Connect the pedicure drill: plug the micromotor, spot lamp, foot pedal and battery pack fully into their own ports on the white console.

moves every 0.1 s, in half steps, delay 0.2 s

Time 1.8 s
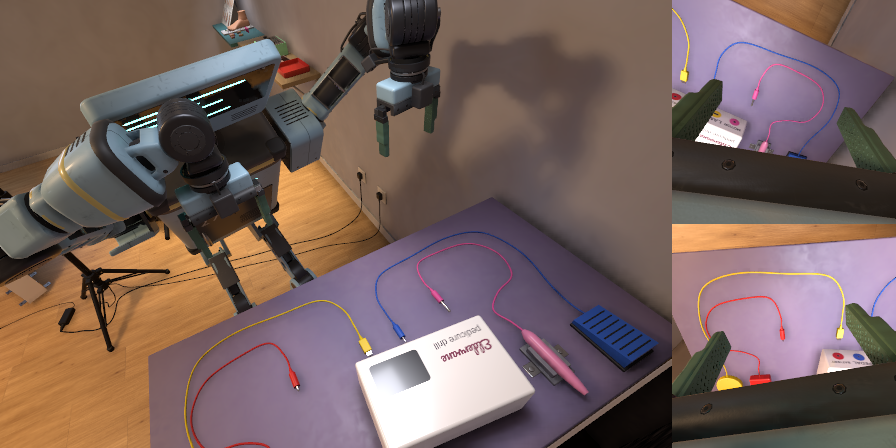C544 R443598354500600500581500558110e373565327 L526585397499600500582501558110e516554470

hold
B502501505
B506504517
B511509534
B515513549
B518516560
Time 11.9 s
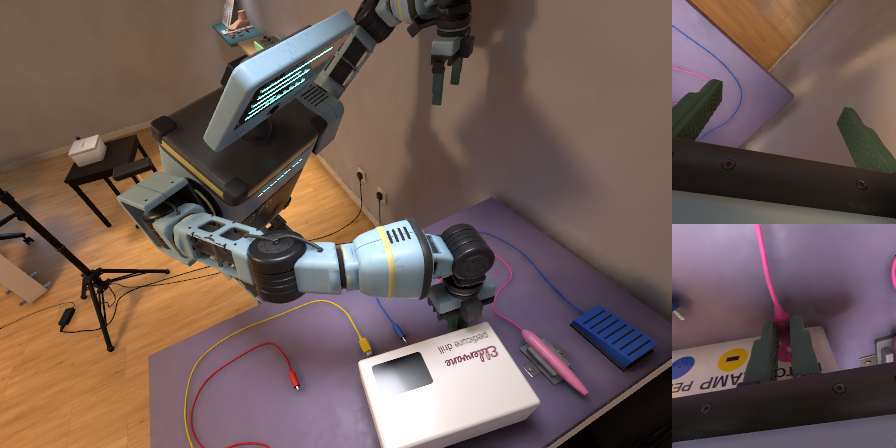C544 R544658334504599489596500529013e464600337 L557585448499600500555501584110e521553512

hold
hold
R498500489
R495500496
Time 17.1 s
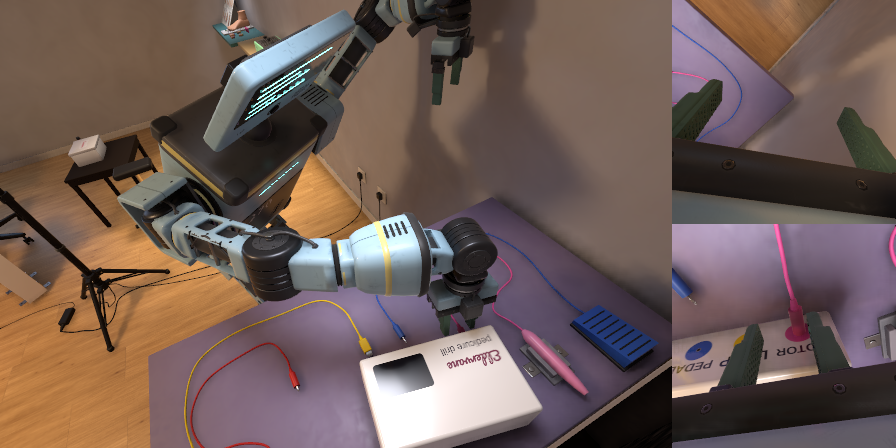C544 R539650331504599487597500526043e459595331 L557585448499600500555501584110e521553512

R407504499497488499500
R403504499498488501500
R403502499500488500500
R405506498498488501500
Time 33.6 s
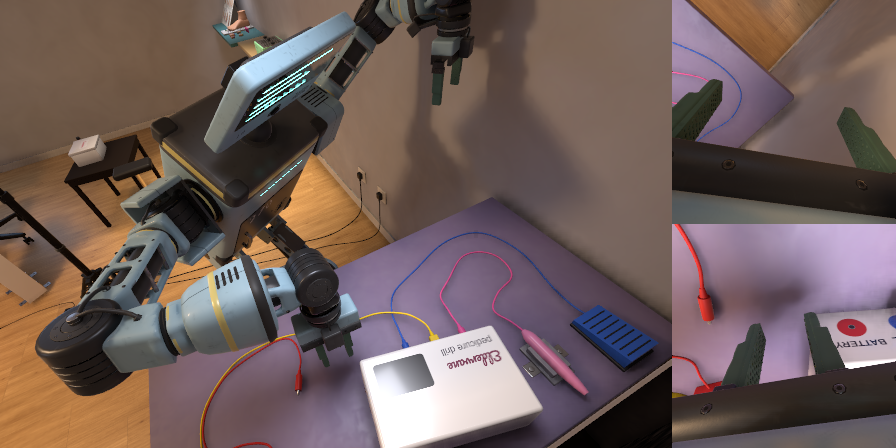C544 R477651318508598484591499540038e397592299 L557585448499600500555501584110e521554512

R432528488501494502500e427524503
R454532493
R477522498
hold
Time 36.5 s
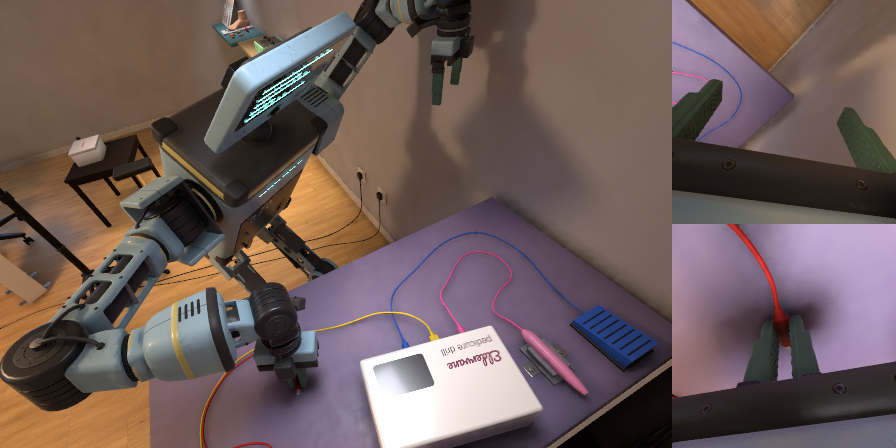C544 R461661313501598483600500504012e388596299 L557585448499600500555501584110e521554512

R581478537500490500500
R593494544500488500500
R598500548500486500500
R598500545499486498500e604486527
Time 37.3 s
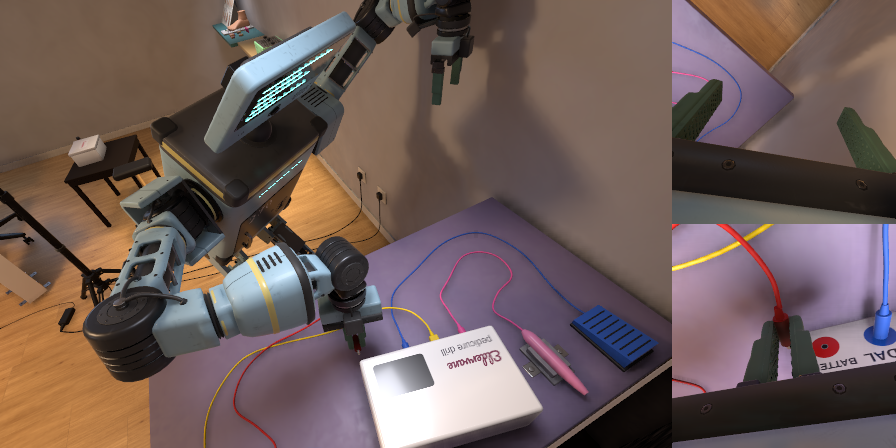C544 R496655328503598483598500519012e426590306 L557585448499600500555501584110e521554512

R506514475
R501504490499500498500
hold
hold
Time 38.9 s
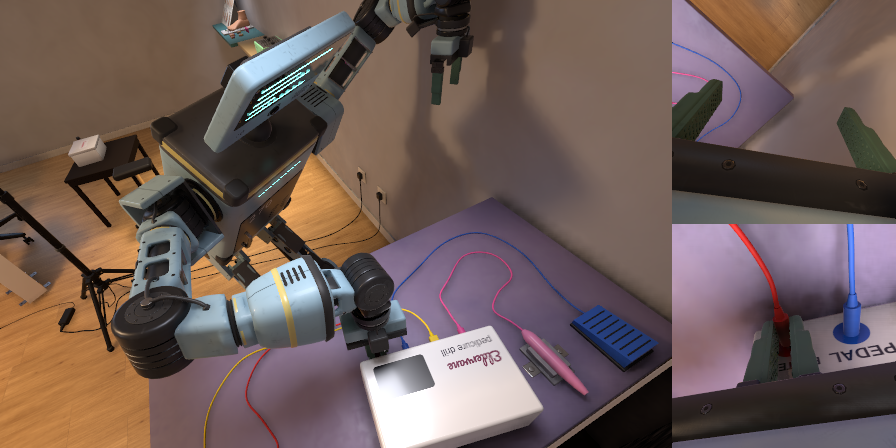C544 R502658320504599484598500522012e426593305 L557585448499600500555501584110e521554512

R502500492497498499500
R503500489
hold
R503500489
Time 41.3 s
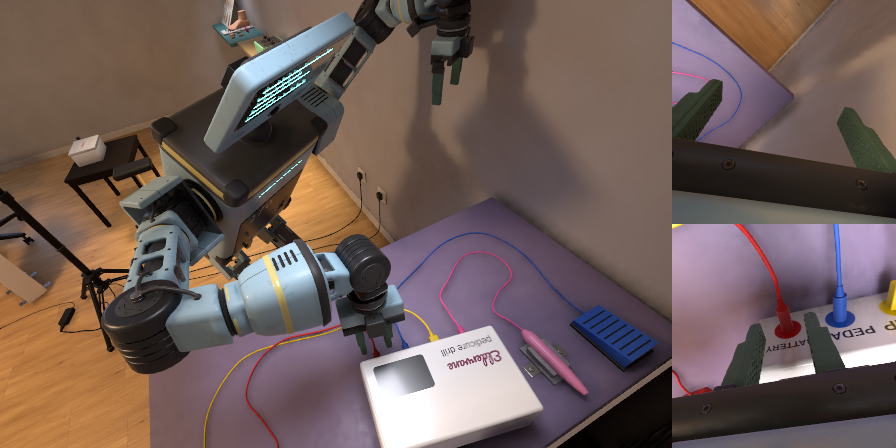C544 R500646325504598483597500523038e426585307 L557585448499600500555501584110e521554512

R492458545
R495474526
R497490511
hold
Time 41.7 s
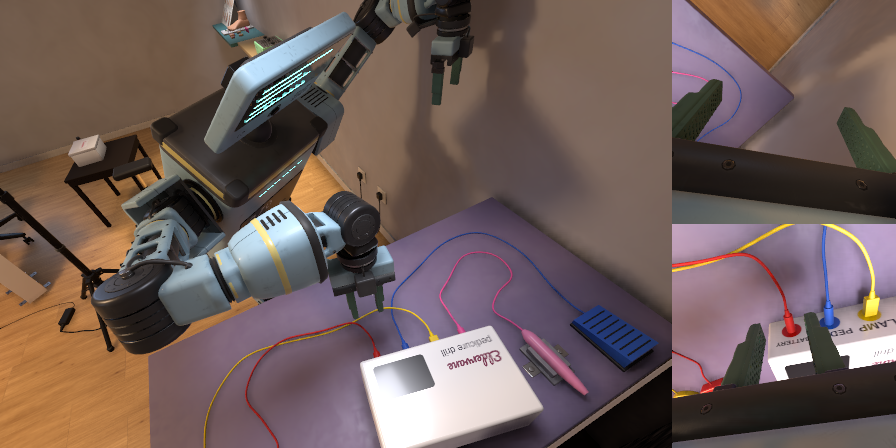C544 R498635336504598483597500523038e427580310 L557585448499600500555501584110e521554512

R500500500
hold
hold
hold
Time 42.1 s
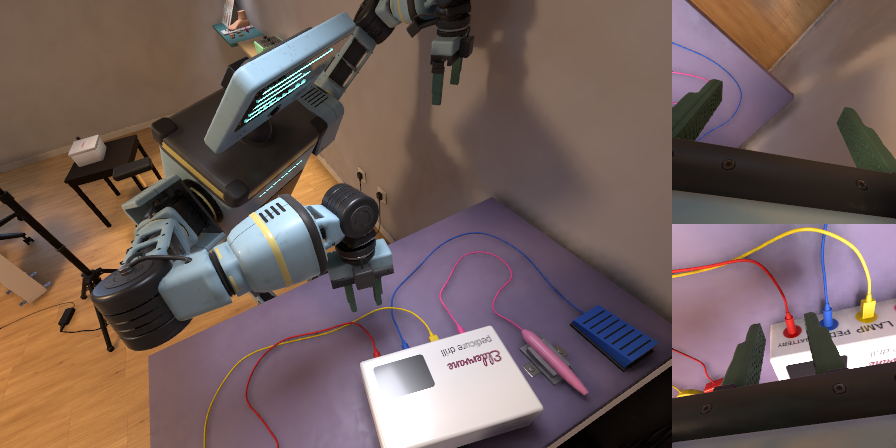C544 R498634337504598483597500523038e427580310 L557585448499600500555501584110e521554512

hold
hold
hold
hold
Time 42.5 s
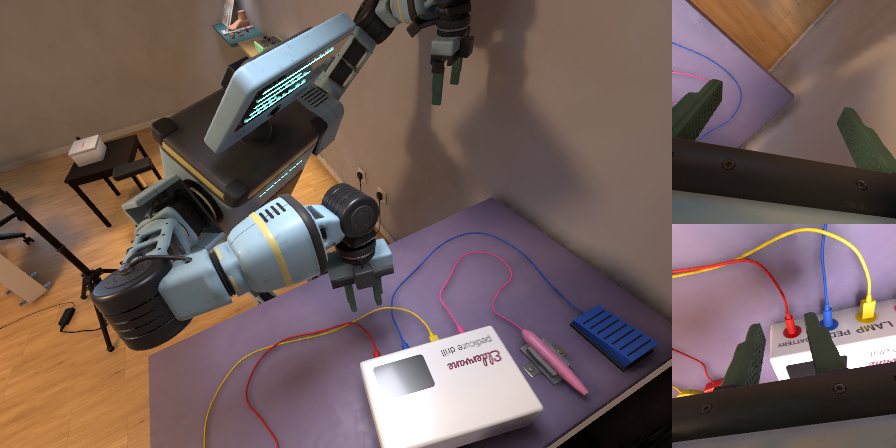C544 R498634337504598483597500523038e427580310 L557585448499600500555501584110e521554512

hold
hold
hold
hold
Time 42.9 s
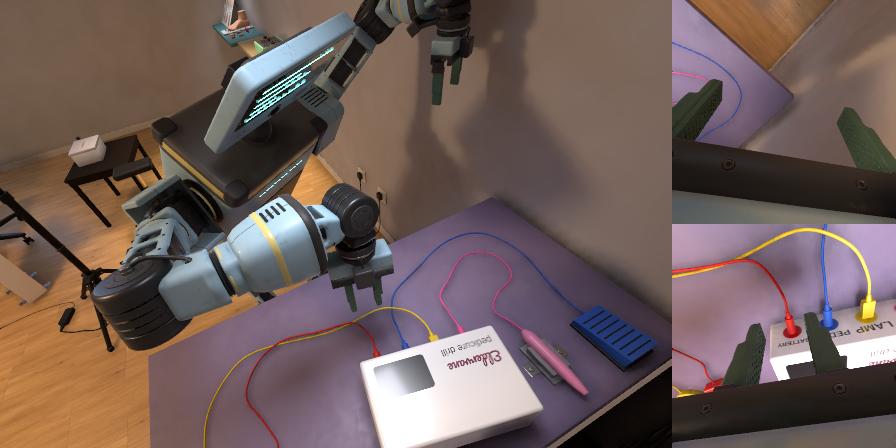C544 R498634337504598483597500523038e427580310 L557585448499600500555501584110e521554512

done
